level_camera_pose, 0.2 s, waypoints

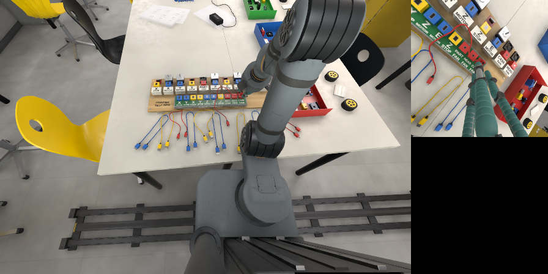R 183 593 546, -4 91 42, -3 -42 91, 25. Base. Head 0 63. Camera 699, 0 89 45, 100 0 0
R546648387496591542497458591025 B500500500 E500500

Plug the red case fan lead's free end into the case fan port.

R545647386497593538496462592025
